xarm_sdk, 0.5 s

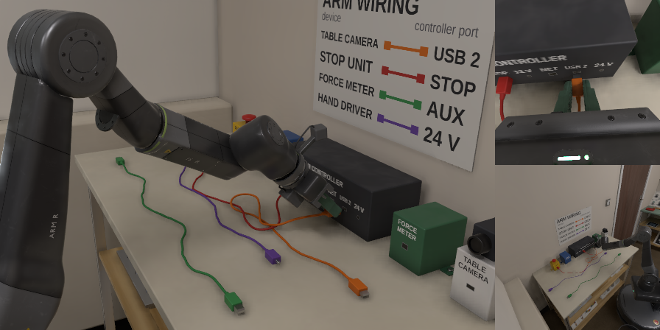R 621 -300 50, 55 -45 -70, -63 -78 0, 17. Base. Camera -271 -520 473, 86 38 -35, 41 -91 0
arm.set_servo_cartesian([621.3, -299.6, 50.0, -179.9, -45.4, -38.9])
arm.set_gripper_position(131)
base.move(0.0, 0.0, 0.0)

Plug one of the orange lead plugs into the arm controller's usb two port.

arm.set_servo_cartesian([629.7, -307.4, 49.1, -179.9, -45.4, -38.9])
arm.set_gripper_position(0)
base.move(-0.1, 0.1, 0.0)
